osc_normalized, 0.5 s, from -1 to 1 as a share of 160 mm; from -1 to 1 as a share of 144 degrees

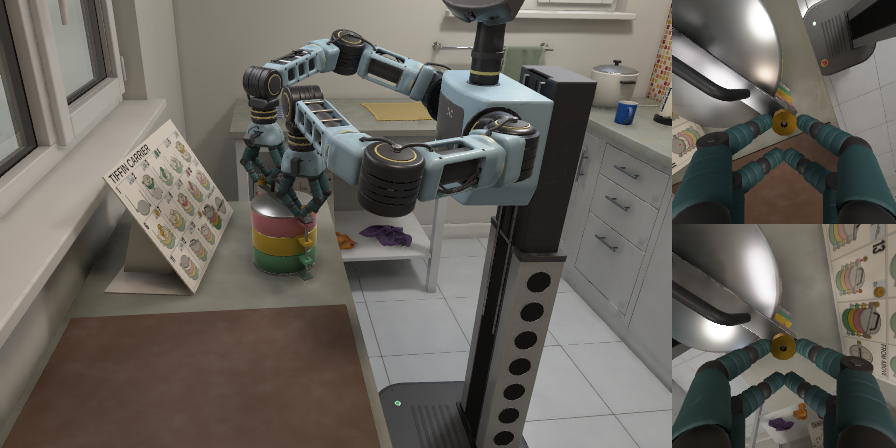R 524 -86 178, 0 0 -100, 93 -37 0, 21, tips 19 -19 130, 19 18 130, -19 7 127, -19 -7 127. L 435 109 179, 0 0 -100, -93 38 0, 21, tips 19 19 130, 19 -19 131, -19 -7 127, -19 7 127. Base. Camera 441 1114 636, -7 -90 -44, -100 6 2

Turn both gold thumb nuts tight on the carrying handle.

[0.109, 0.038, 0.000, 0.000, 0.001, 0.442, 0.56, -0.001, -0.024, 0.004, 0.000, 0.019, 0.004, 0.000, 0.018, 0.004, 0.000, -0.017, 0.004, -0.108, -0.035, -0.001, -0.001, -0.002, 0.440, 0.55, 0.000, 0.013, 0.005, 0.000, -0.032, 0.006, 0.000, -0.046, 0.010, 0.000, 0.046, 0.009, 0.000, 0.000, 0.000]
